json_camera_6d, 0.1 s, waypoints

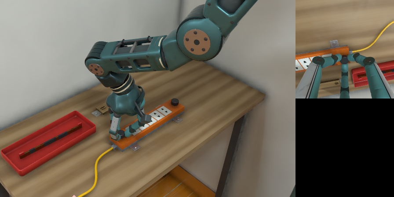R -75 93 998, -16 79 60, -98 -7 -18, 18, tips 0 -18 152, 14 8 152, -15 9 151. Base. Camera 733, 5 -79 -61
{"arm": {"position": [-0.075, 0.093, 0.998], "rotation": [0.099, 0.615, -0.782, -0.982, -0.066, -0.176], "gripper": 0.018, "thumb": [0.000, -0.018, 0.152], "index": [0.014, 0.008, 0.152], "middle": [-0.015, 0.009, 0.151]}, "base": [0.000, 0.000, 0.000]}

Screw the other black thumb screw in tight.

{"arm": {"position": [-0.075, 0.093, 0.998], "rotation": [-0.753, 0.365, -0.547, -0.645, -0.571, 0.508], "gripper": 0.003, "thumb": [0.000, -0.003, 0.145], "index": [-0.003, -0.002, 0.142], "middle": [0.001, -0.003, 0.141]}, "base": [0.000, 0.000, 0.000]}
